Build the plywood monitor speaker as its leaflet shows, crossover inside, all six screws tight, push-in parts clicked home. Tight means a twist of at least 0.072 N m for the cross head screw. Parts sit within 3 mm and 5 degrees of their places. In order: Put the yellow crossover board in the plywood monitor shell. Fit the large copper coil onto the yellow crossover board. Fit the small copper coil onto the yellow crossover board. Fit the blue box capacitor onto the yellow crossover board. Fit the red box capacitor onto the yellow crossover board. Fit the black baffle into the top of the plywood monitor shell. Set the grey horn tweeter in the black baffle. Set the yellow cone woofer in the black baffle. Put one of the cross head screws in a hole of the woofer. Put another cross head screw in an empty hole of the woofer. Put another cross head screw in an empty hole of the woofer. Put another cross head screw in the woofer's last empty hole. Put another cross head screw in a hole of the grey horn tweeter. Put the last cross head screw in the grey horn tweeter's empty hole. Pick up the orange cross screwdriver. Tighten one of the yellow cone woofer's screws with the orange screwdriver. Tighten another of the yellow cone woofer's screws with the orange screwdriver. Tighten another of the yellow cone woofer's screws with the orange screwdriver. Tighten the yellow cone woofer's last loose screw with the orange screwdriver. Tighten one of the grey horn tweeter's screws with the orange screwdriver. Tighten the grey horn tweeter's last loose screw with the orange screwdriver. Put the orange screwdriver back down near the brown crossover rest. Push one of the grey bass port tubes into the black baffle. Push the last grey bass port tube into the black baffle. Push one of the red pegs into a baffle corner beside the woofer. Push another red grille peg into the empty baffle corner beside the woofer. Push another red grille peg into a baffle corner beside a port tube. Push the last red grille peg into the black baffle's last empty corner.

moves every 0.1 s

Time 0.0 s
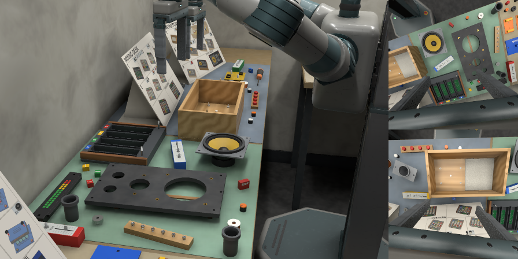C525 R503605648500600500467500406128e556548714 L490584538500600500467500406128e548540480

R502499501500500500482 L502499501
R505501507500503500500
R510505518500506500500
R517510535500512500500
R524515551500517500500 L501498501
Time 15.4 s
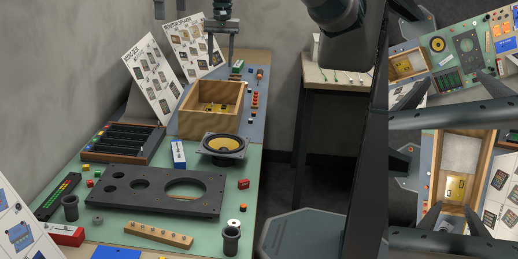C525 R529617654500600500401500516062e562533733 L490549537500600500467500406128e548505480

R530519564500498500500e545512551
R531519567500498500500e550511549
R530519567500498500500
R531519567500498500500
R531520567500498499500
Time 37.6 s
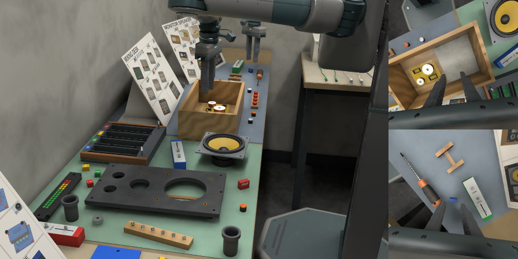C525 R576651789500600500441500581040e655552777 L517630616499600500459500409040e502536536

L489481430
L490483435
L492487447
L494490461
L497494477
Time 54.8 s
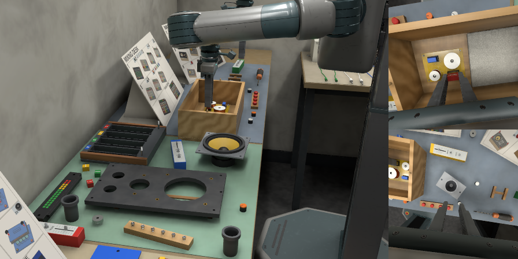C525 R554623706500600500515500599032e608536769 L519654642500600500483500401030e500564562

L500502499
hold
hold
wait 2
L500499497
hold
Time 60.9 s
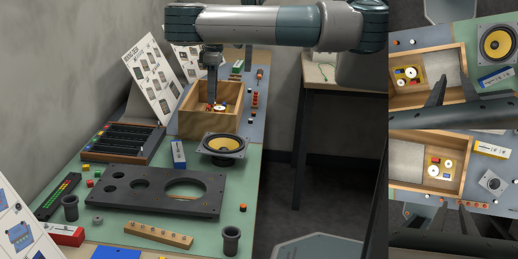C525 R556623660500600500515500599032e610536723 L520632596500600500482500402038e501550515

hold
hold
hold
hold
hold
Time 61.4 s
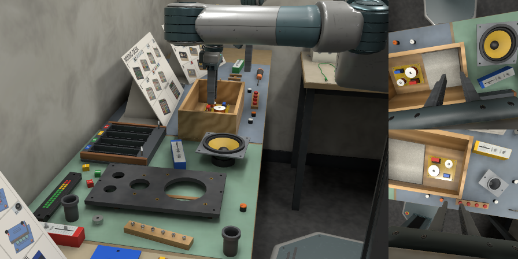C525 R556623660500600500515500599032e610536723 L520632596500600500482500402038e501550515

R498501509 L497492491500504500500
R494504522 L493485481500508500524
R489509540 L484482464500516500500
R486511553 L477485448500524500500
R483513563 L472490435500530500500
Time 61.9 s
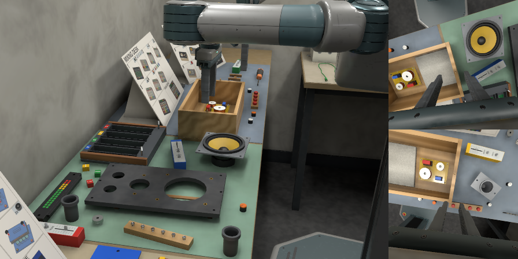C525 R553626672500600499515501599032e615539726 L516627586500600500466500406062e501547503

R482514567e518508506 L469494429500533500500e511495426
R482514566 L469496428500534500500e515495426
R484513562 L468498427499534500500
R487510551 L468499427499534500500
R490508537 L468499427499534500500
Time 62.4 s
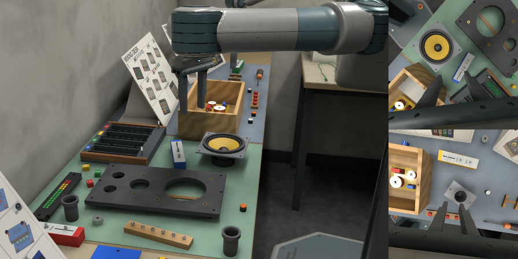C525 R545632699500600499515501599032e622543728 L503625555500600501425500434062e509546471

R494504521 L468499427499534501500
L468500427499534501500e530500444
L469504428499534501500
L469509429499534500500
L470519432499533500500
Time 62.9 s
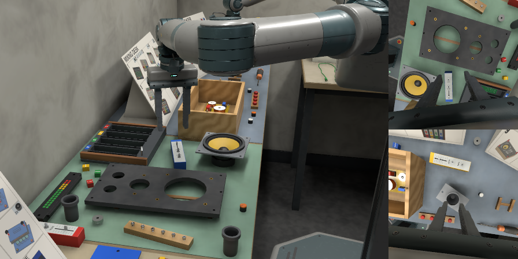C525 R543633704500600500515500599032e622543728 L491626527500600501404500474062e523547446

L472530437499530500500
L478542449500525501500
L484550463500518501500e508515491
L491547478500511501500
L496538490
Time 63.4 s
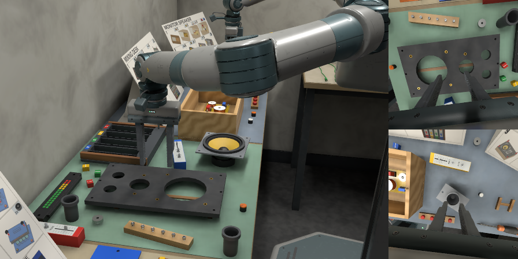C525 R543633704500600500515500599032e622543728 L481644503501600501401501513062e531554437

L499522497
hold
hold
hold
L501499500
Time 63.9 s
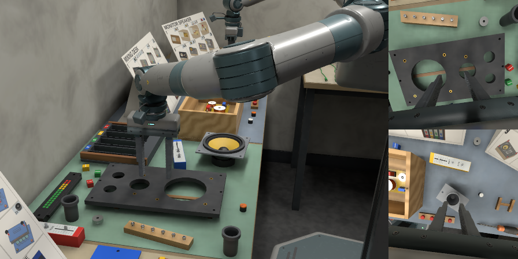C525 R543633704500600500515500599032e622543728 L481650502500600500401500514062e530556438

hold
L501499501
R501499499
L501499501
L501499501
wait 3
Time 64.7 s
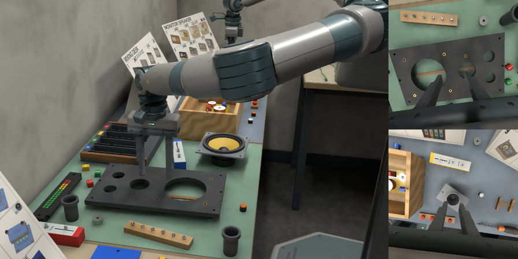C525 R543633704500600500515500599032e622543728 L480650503500600500401500514062e530556438

L502507500
L503515500
L503522500
L502522500
L501519500
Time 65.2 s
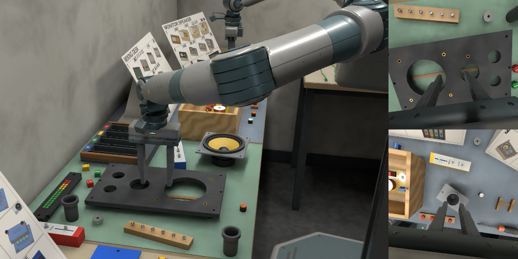C525 R543633704500600500515500599032e622543728 L481657503500600500401500514062e529558439

L501515499
hold
L501503500
hold
L501499500500500500460
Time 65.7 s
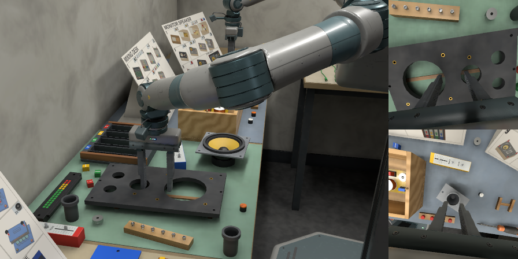C525 R543633704500600500515500599032e622543728 L481660503500600500401500514057e529560440

L501499500500500500460
L501499500500500500460
L501499500500501500490
L501499500500500500490
L501499500500500500490
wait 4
L501488500
L501475500
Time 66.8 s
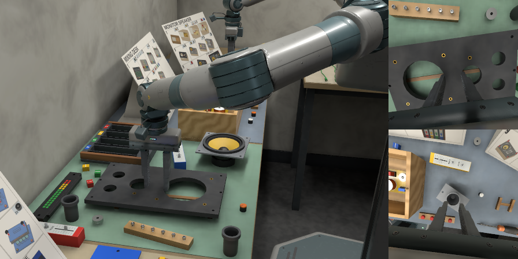C525 R543633704500600500515500599032e622543728 L481660503500600500401500515042e529560440

L501456503500501501500e501483497
L504443508500503501500e501478497
L507438516500506501500
L511440526500509500500
L514448537500513500500
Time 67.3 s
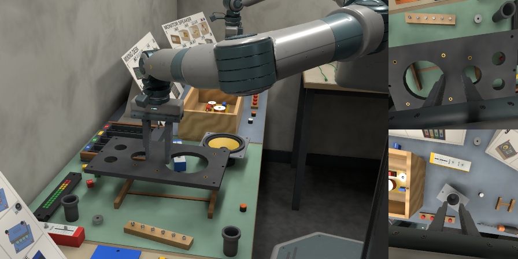C525 R543633704500600500515500599032e622543728 L483639507499600500402499520042e530552438

L518457547500517499500
L521468554500520500500e475487533
L522477559500521500500e472487540
L524486561500522500500
L524492562500522500500
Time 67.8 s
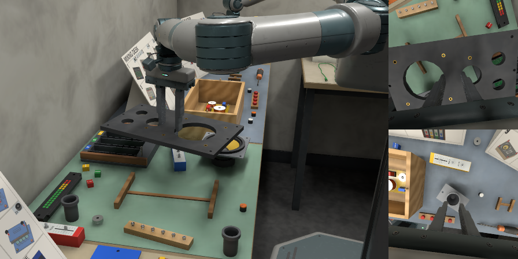C525 R543633704500600500515500599032e622544728 L490626530500600500412500547042e520546451

L524495562500523500500
L524497562500523500500
L525498562500523500500e476499556
Re496499499 L524498562501522500500e478499561
L524498563501522500500e481497561
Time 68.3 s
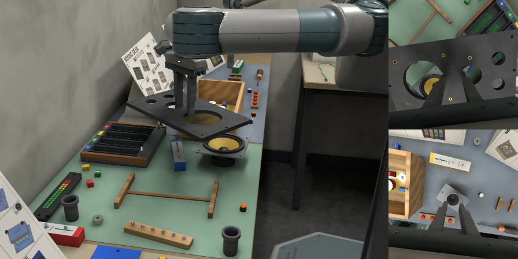C525 R543633704500600500515500599032e622544728 L499625558500600499433500574042e508546474

L524498563501522500500e484498563
L524499562500523500500e487500566
L524498561500523500500e491501565
Re496499499 L524497562501523500500e494501566
L524497561501522500500
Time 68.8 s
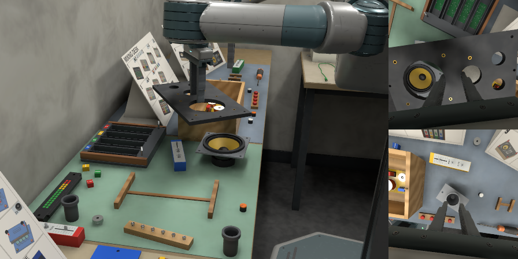C525 R543633704500600500515500599032e622544728 L508626583500600499459501591042e502545502

L524497562501522500500
L524500561501522500500
L524501561501522500500
L523502561501522500500e511504563
L523505559501521501500
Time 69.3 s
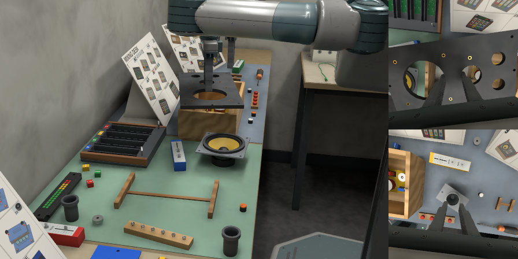C525 R543633704500600500515500599032e622543728 L518626613501600499496501600042e503547530

L522510555501520501500
L517514542501515501500
L511517527501510500500
L505512512501505500500
hold
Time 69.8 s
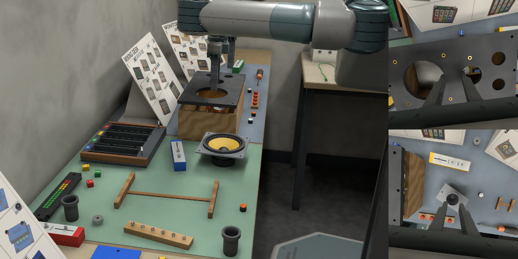C525 R543633704500600500515500599032e622543728 L524632631500600500517500599042e507552548

hold
hold
hold
hold
hold
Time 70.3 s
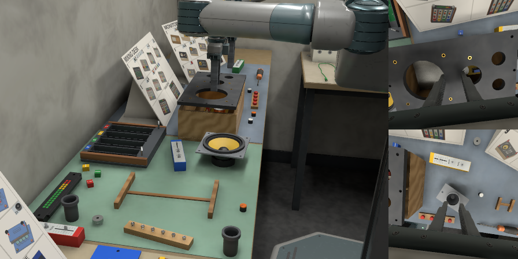C525 R543633704500600500515500599032e622543728 L524633631500600500518500598042e507552548

L500498498
L500498497
hold
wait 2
L500498498500499500500
L499500498500498500500
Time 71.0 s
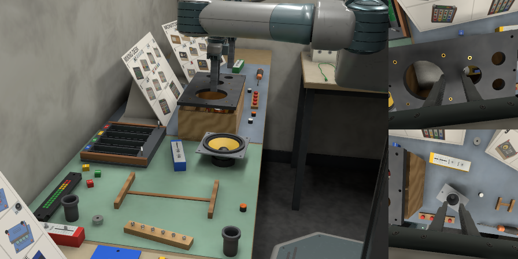C525 R543633704500600500515500599032e622543728 L524633630500600500518500598042e507552548

L499505498
L500510499
L501511499
L501509499
L499506498500499501500
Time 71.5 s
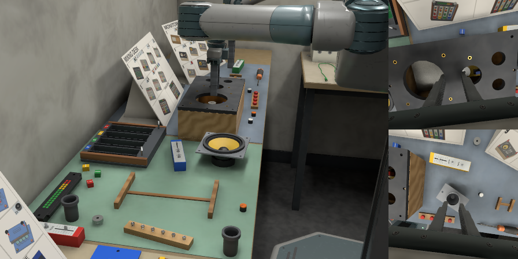C525 R543633704500600500515500599032e622543728 L524637630500600500516500599042e507555548

hold
hold
hold
R500507499500499500540 L499499499
R500516498500498500500 L499499499500499501514
R500526498500496500500
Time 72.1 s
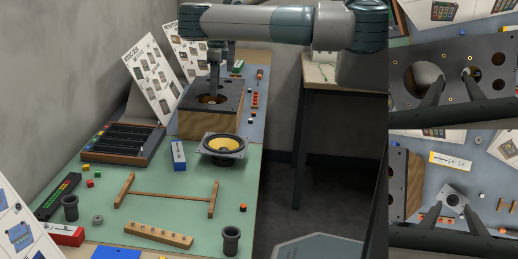C525 R543636704500600500514500599062e621544728 L524637630500600500516500599053e507555548

R501531499500496500500
R501529499500496500500 L501499498500500500500
R502523499500497500500 L502498498
R501513499
hold
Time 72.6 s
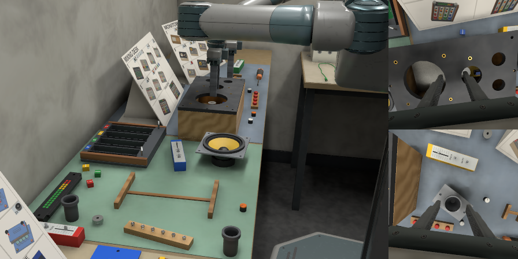C525 R543647704500600499509501600072e619549727 L523637630500600500516500599056e507555548

hold
L501498499
L501489498
L501478495e498485498
L501471479
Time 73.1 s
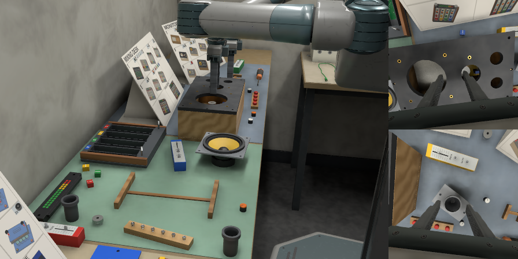C525 R543648704500600499509501600072e619550727 L524634630500600500516500599056e507553547

L502472461
L502479441
L503485428
R500499498 L503492421e487491431
L504495420
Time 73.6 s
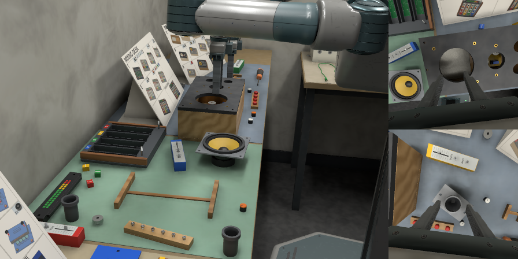C525 R543648704500600499509501600072e619550727 L525626603499600501516499599056e502546525

L504498420
L504499420
L504502419
L504504419
L504508423e513504424
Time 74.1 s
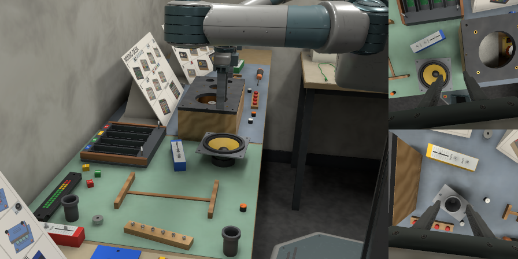C525 R543648704500600499509501600072e619550727 L527626569499600501516499599056e503546492

L503512431
L503517448
L503519466
L501514483
hold
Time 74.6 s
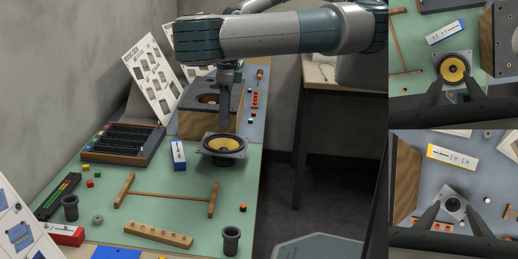C525 R543648704500600499509501600072e619549727 L529633552500600500516500599056e509550471

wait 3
L501499499
hold
R501498499 L501499499
hold
hold
R502505498
R503511498
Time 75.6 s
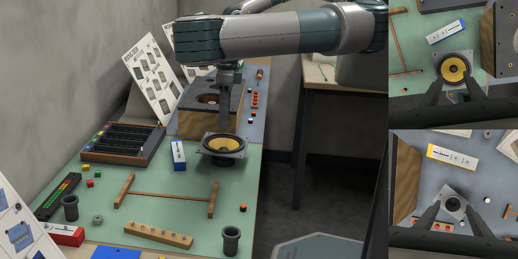C525 R543647704500600499509501600072e619549727 L529633552500600500516500599056e509550471

R503515498
R502513499
R501508499501499501500
hold
hold
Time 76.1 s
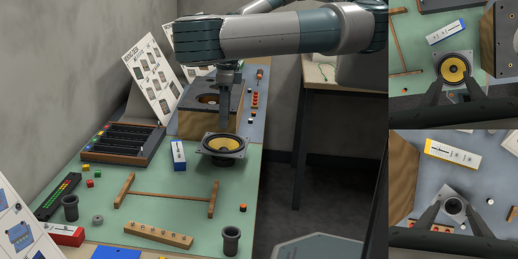C525 R543653703500600500508500600072e618552727 L528633552500600500516500599056e509550471

R501498499500500500460
R501498499500500500460
R500499499500500500460
R500499499500500500490
R500499499500500500490
R500499499500500500490
hold
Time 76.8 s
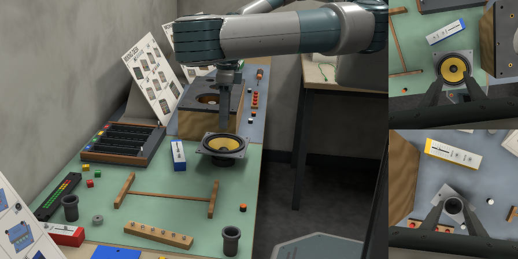C525 R543653703500600500508500600056e618552727 L529633552500600500516500599056e509550471

hold
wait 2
R501487499
R501472499
R500451497500502500500e506478501
R499437492500504500500e504473500
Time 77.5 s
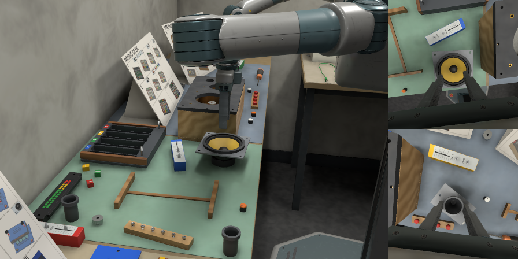C525 R543643703500600500509500600056e620549728 L529633552500600500516500599056e509550471

R496428482500509500500e499470498
R492427471500514500500e491469495
R487435457500522500500e478471491
R482447444500530500500e465472486
R479464432500536499500e453475481
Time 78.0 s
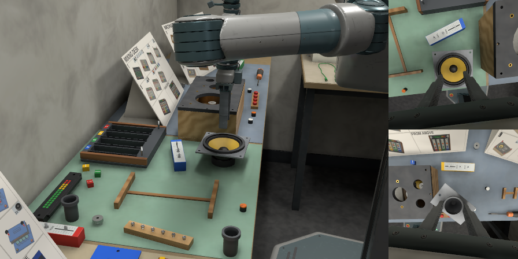C525 R539616687499600500538500592056e616536725 L529633552500600500516500599056e509550470

R477478425500539499500e444480476
R476490422500541500500e442485473
R476497422500541501500e440488468
R478504425500540501500e441492465
R480509431499537500500e444497464
